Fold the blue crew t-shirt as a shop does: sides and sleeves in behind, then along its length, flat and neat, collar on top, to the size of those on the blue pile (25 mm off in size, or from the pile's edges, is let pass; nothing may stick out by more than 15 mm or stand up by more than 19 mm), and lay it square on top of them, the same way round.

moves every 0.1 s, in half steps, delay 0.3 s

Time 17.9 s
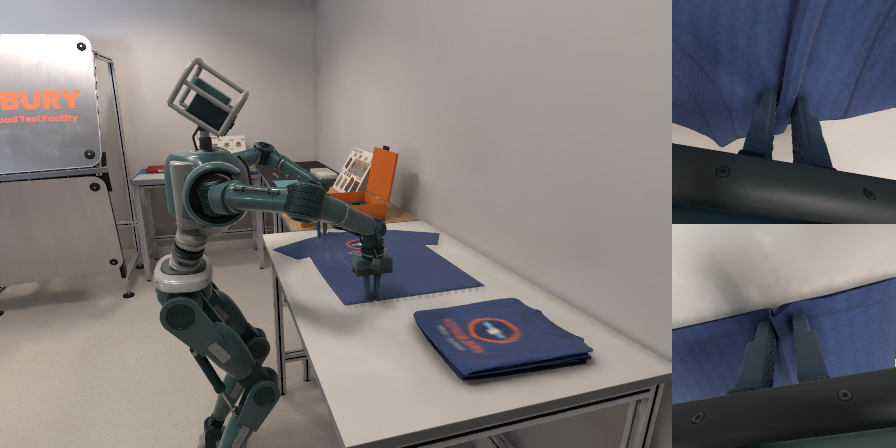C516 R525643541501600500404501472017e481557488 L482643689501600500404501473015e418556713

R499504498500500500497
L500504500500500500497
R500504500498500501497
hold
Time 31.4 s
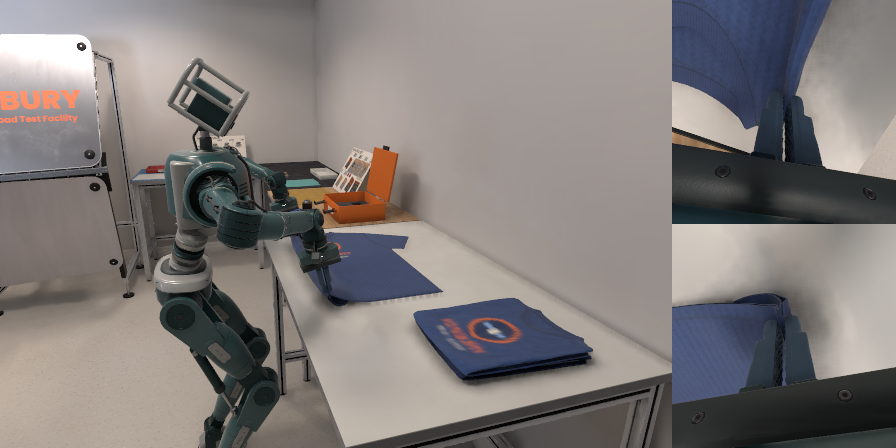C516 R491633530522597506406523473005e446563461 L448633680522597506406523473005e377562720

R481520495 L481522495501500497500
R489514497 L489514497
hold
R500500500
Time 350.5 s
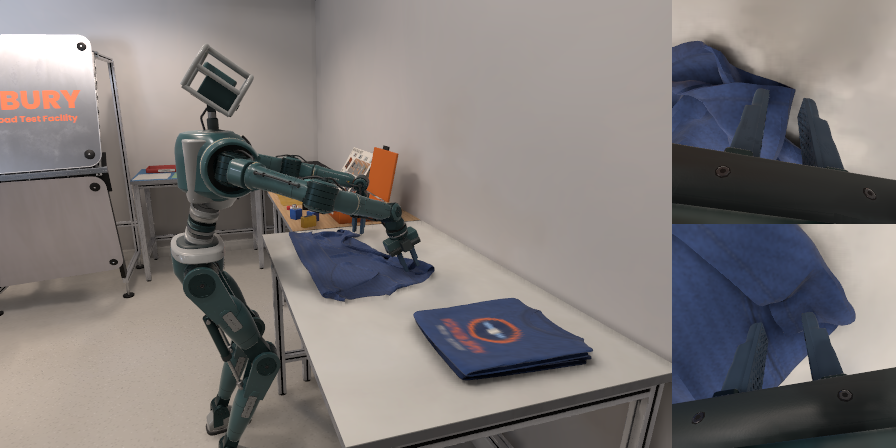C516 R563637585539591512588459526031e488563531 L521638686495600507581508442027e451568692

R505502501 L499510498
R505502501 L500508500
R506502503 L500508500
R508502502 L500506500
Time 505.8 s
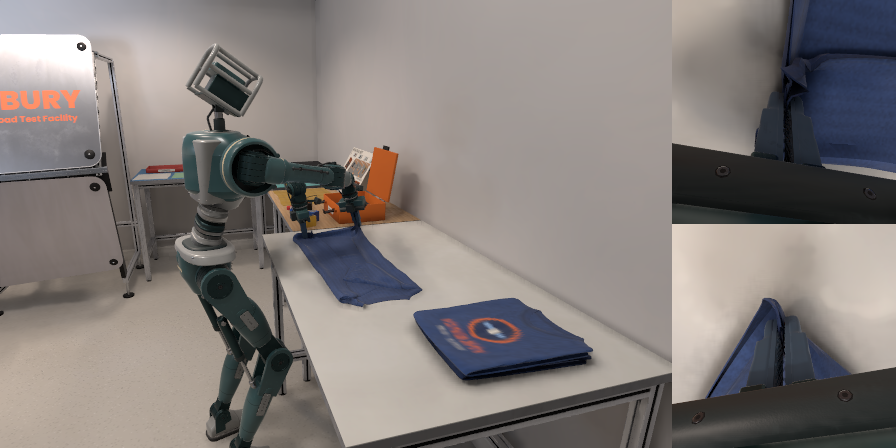C516 R522634699526595515591481464004e495565618 L464640679512599509530505405004e416563732

R478502494498502504500
R477502492499502505500
R475502493497504506500
R476502495497504506500
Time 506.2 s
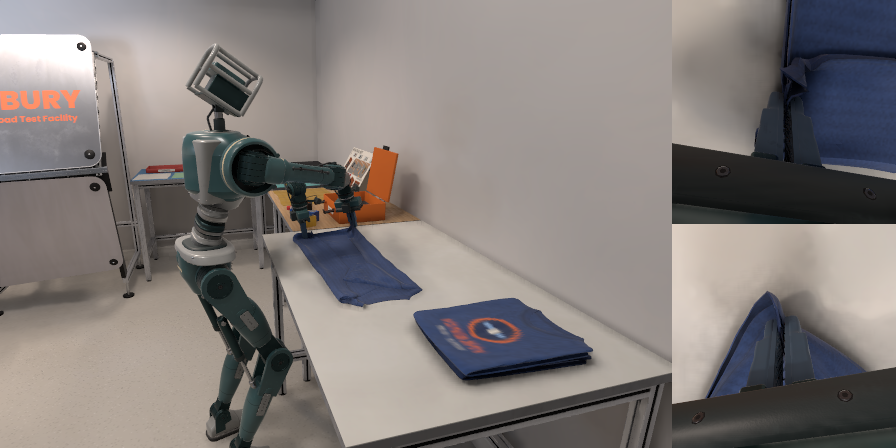C516 R517634698525596514592481465004e496565617 L464640679512599509530505405004e416563732

R475500496499504505500
R476502495497504506500
R478502494497504506500
R479502496497504506500
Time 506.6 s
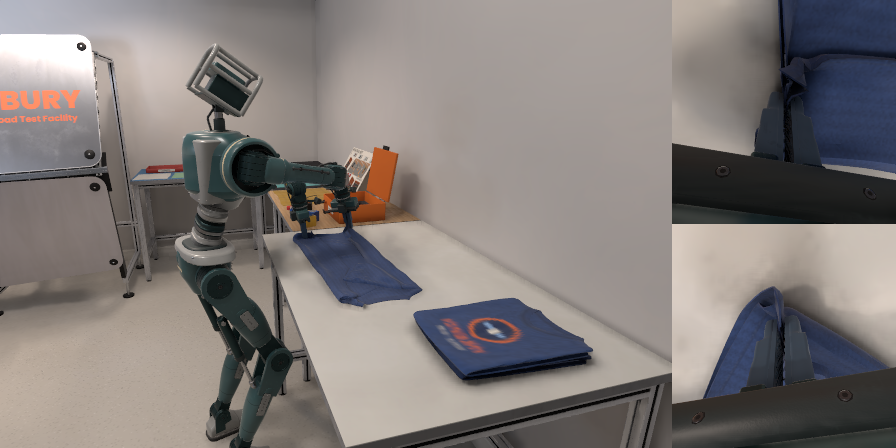C516 R512634697521597512592484463004e496565617 L464640679512599509530505405004e416563732

R481504495497502506500
R480506498499502505500
R482506497499502505500
R482506497498502508500
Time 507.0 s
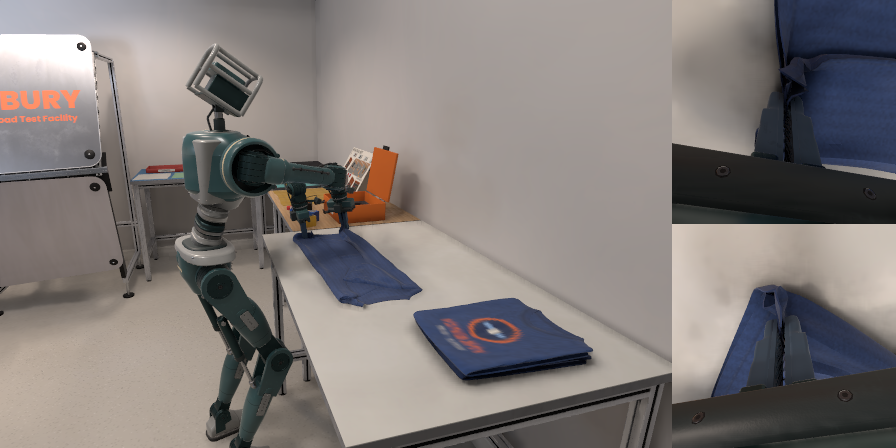C516 R507635696517598509591488460004e496566617 L464640679512599509530505405004e416563732

R482508497498502508500
R484510496497504506500
R484510496495504507500
R485510497496502509500
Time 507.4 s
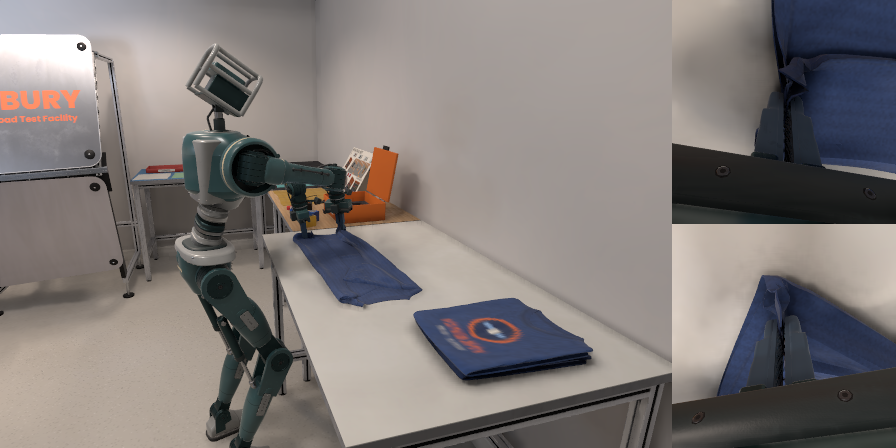C516 R504636695512599507591492459004e496567617 L464640679512599509530505405004e416563732

R486508499498502508500
R490506499
hold
hold
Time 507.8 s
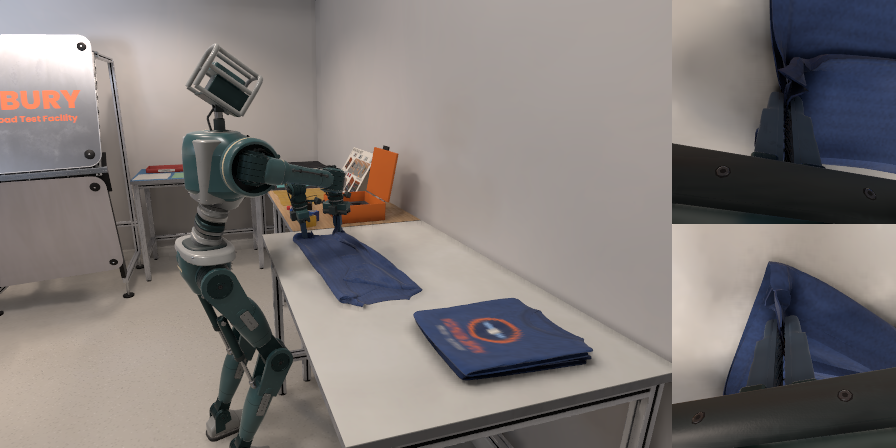C516 R500638694507600504590496457004e494568618 L464640679512599509530505405004e416563732

hold
hold
R501498502501506502500
R501496502501514502500
R499494503502520503500
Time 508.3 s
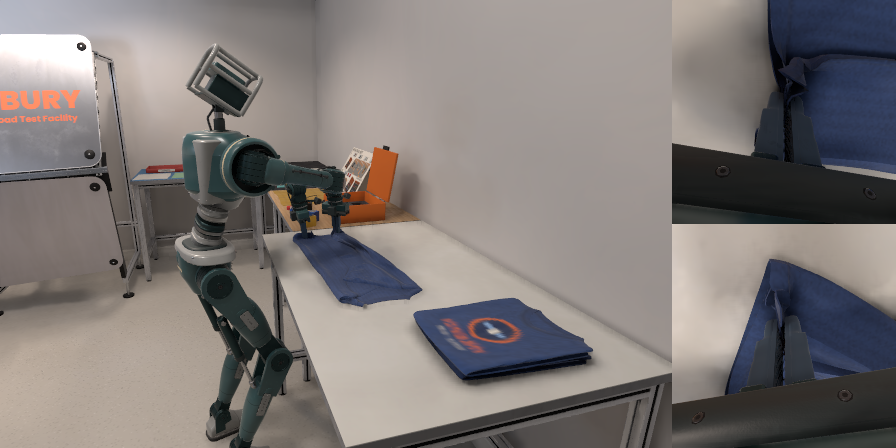C516 R499639694505600504590497457004e494569618 L464640679512599509530505405004e416563732

R500492504504522502500
R500492504503526505500
R500492504503528505500
R499492505503530505500
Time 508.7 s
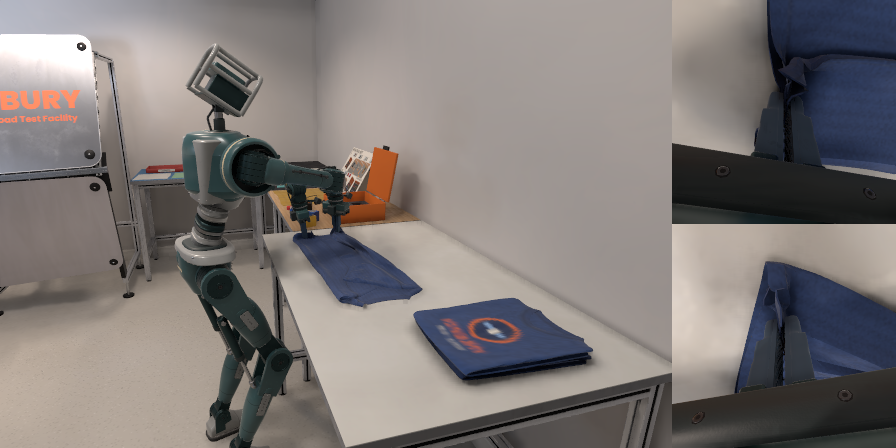C516 R499638694504600505585499447004e494569618 L464640679512599509530505405004e416563732

R499490505504532507500
R500490504504532507500
R500492504503530505500
R500492504501526506500
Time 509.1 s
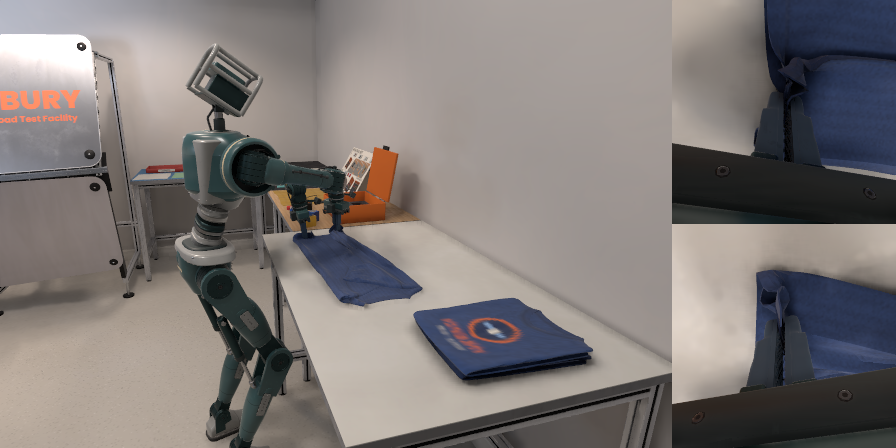C516 R499636696501600507571504430004e495569618 L464640679512599509530505405004e416563732

R500492504501524506500
R499494503502520503500
R499496503501516502500
R501498502501510502500
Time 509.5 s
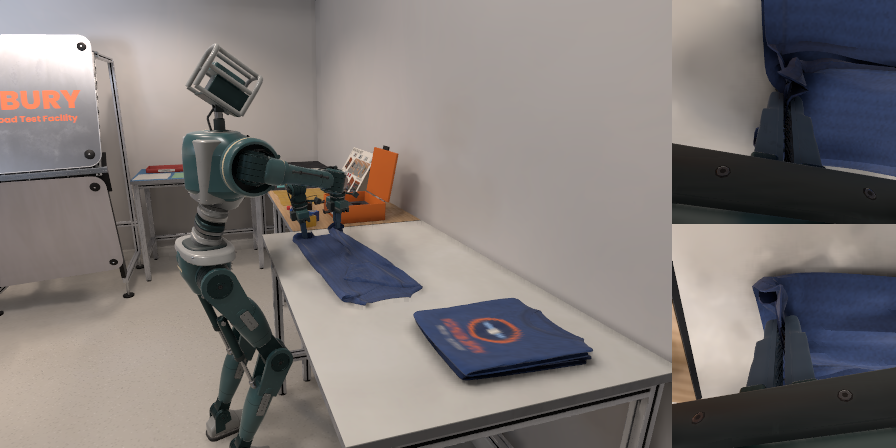C516 R499634696498600509554508417004e495569617 L464640679512599509530505405004e416563732

hold
R500500500
hold
hold
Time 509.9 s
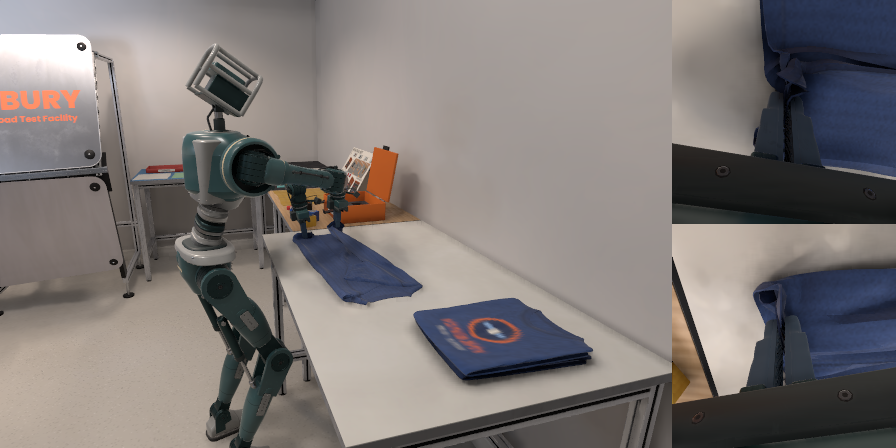C516 R499634697497599510546510412004e495569617 L464640679512599509530505405004e416563732

hold
R500502500500498500500 L499500503
R500506500499494498500 L498500504
R498510501499492498500 L497502506
R499510503499492498500 L496502509
R501512502499492498500 L494502510
R499512503501490497500 L494500510
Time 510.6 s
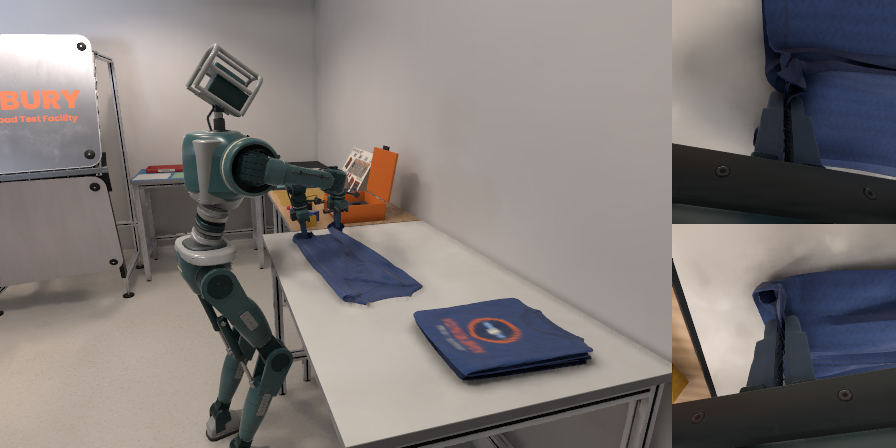C516 R499634697497600510547510413004e495569617 L464640680512599509530505405004e415563732

R499512503501488497500 L496500509
R499512503499488498500 L496500509
R499512503499490498500 L493502508
R498510501501492497500 L493502508
